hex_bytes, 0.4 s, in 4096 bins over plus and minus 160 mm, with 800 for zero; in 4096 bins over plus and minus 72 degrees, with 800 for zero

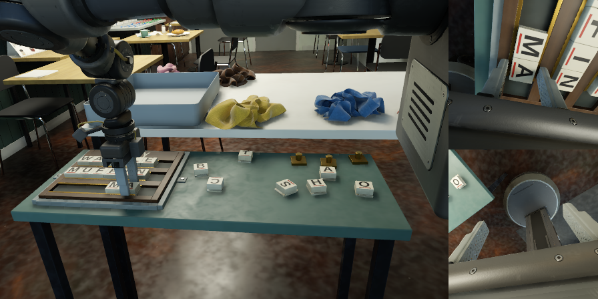R 493 107 510, 0 100 0, 87 0 -49, 110. L -240 401 695, 0 100 0, 14 0 99, 44. Base. Camera 437, -2 42 91, 100 5 0

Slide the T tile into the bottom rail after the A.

80080080080080080000066B95A6F27FC7FF80C9A3800800800
